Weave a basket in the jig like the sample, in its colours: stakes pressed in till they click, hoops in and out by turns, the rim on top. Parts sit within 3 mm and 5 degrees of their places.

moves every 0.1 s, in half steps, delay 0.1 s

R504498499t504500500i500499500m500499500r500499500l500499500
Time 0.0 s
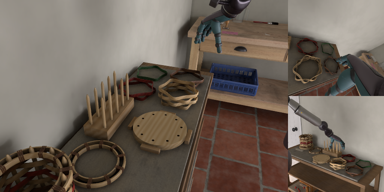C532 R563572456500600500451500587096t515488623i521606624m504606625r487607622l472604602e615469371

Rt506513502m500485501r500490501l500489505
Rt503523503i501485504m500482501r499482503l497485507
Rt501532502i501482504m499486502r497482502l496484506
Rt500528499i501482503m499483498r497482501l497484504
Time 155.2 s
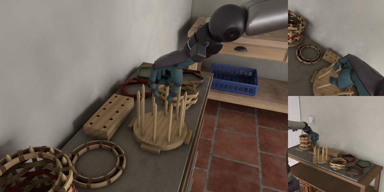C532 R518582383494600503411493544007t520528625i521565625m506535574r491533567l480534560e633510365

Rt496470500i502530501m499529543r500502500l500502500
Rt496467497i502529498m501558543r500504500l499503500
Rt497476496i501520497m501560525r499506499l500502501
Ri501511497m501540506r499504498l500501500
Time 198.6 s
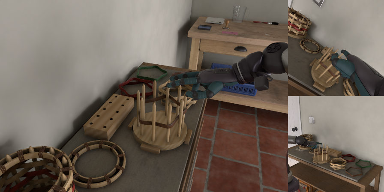C532 R544595392469595508409468527000t553585580i527643597m506536570r482645597l485536560e620543301

R516508548499452504500
R513510551499454506500
R509510553499454508500e494410666
R507510550499456508500e508424664
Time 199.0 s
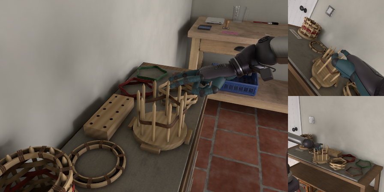C532 R546596399466594498406466501000t553585580i527643597m506536570r482645597l485536560e616525324

R506508542499462506500e517444647
R505506536501468506500e516462623
R504504532501470506500e501480599
R505504536501470506500e457500574
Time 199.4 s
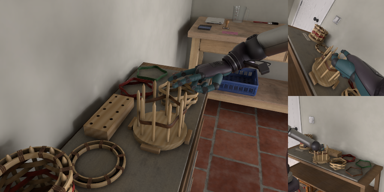C532 R547598406464593490409463480000t553585580i527643597m506536570r482645597l485536560e618514350

R505506538499468506500e417520557
R506510542499464506500
R504514546499460506500
R506522546497462504500
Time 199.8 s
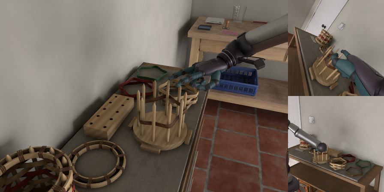C532 R547599412463591483417459462000t553585580i527643597m506536570r482645597l485536560e607516362

R507536535497470504500
R505554522498482502500
R503568510e440542538
R503574504e447540529
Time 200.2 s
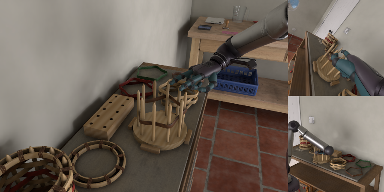C532 R548606417465590476425457449000t553585580i527643597m506536570r482645597l485536560e592523373

R502572502e453538526
R502556500500500500500e466530521
hold
hold
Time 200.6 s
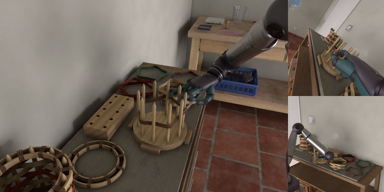C532 R548617418465590475425457449000t553585580i527643597m506536570r482645597l485536560e584529378

hold
R502500500
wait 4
R502500498
hold
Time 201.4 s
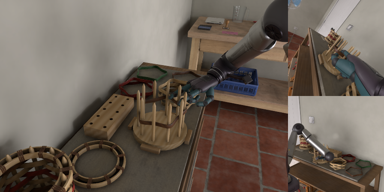C532 R548618417465590476425457449000t553585580i527643597m506536570r482645597l485536560e583530378

hold
R502498500
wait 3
R502504500
R502508502
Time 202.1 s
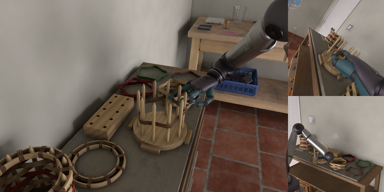C532 R548618417465590476425457449000t553585580i527643597m506536570r482645597l485536560e583530378

R502510502
R502510502
R502512500
R502514500i500498503r500499501
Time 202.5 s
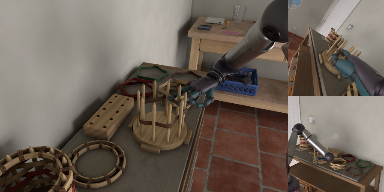C532 R548620417465590475426457449000t553585580i527645595m506536570r482646597l485536560e582531379

R500514500i500496506r500498502
R500516500i500493508r500496504
Ri500492509r500496505
Ri500496504r500500501
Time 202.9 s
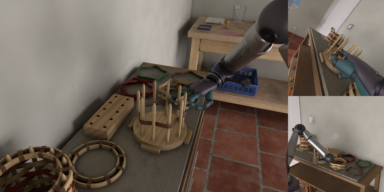C532 R547622417465590475426457449000t553585580i527642599m506536570r482643599l485536560e581532380

Ri499497502r500502498
Ri499500499
Ri500502497
Ri500504496
Ri500504496
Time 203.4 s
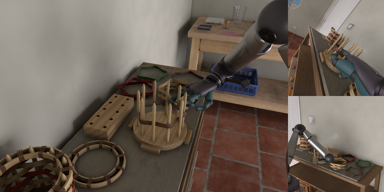C532 R547623417465590475425457449000t553585580i527643597m506536570r482645598l485536560e581532380

Ri500501499
Ri500498502
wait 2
R502472502
R502442502i500500501e527472478
R504412501e546458468
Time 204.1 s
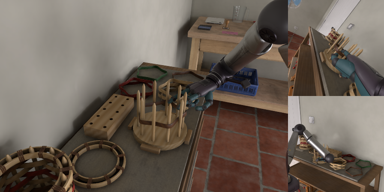C532 R547622417465590476425457449000t553585580i526644596m506536570r482645597l485536560e582532380

R504400497e556454462
R503406490500508498500i501500500e568450453
R501422478501518496500i500501499e579448441
R499444464501530496500i500501498e595446429
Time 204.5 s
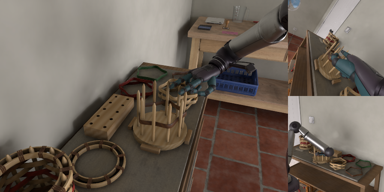C532 R548606417465591476425458450000t553585580i527644597m506536570r482645597l485536560e591524373

R500464456501538494500e616444428
R500478458501538494500i500501498e628450449
R501486466501532494500i501503496e629458471
R502488471501526496500e634466494
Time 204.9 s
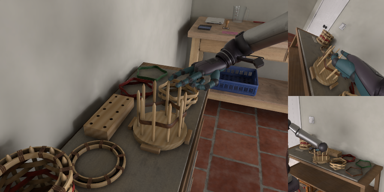C532 R547599411464592484415461465000t553585580i526643598m506536570r482645597l485536560e609515362

R503490473501524496500e637472514
R501496478501520496500i500502497e593484504
R502498482499518496500e539498473
R500496482502514498500e492508441
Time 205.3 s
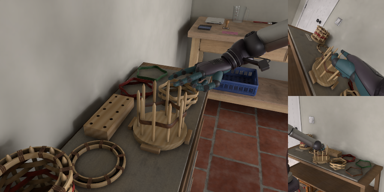C532 R547597406465593490409464478000t553585580i527644596m506536570r482645597l485536560e630510361

R498490482502514498500e473516419
R498490482502514498500e469520415
R500492482502514498500e471524417
R499492476502522498500
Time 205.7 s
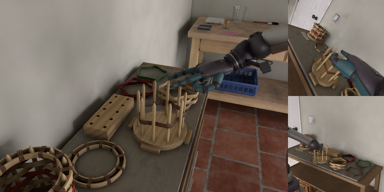C532 R547596403466594493407466486000t553585580i527644597m506536570r482645597l485536560e628512350

R496490466501532496500
R492488457501540494500
R490488453501546496500
R488490453500548500500
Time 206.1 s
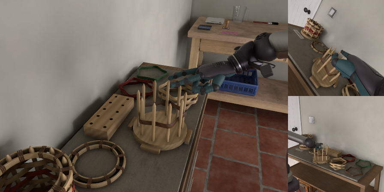C532 R546595398468595500405468502000t553585580i527644597m506536570r482645597l485536560e622520328

R486494455500548502500
R484496458500548502500
R483498460500548500500
R480500458500548500500
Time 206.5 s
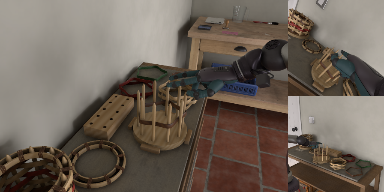C532 R543594391470595509409469528000t553585580i527644597m506536570r482645597l485536560e624538305

R478500458500548500500
R475502461500548502500
R473504461501548504500
R471508463499548506500
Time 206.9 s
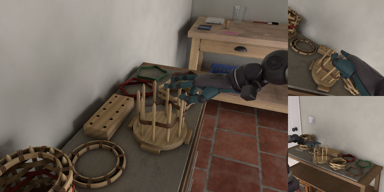C532 R540594384474595517421469553000t553585580i527644597m506536570r482645597l485536560e625559290

R471510463499548508500
R467510464499548508500e465634478
R465512464501548510500e460628491
R463514465501546510500e456618502
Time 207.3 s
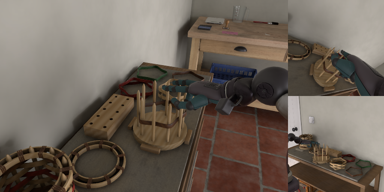C532 R535595377476594525440466572000t553585580i527644597m506536570r482645597l485536560e621582283

R463514467499546510500e459590507
R463514467499546510500e461566511
R465514466499546510500e458552516
R472526473501538508500
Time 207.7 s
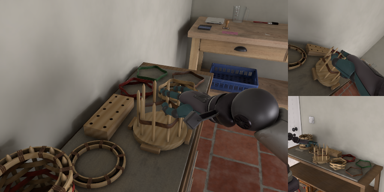C532 R528598371479593531464463586000t553585580i527644597m506536570r482645597l485536560e614600284

R482544482501524504500
R491564493498512502500
R498576498
R502578500e517552504
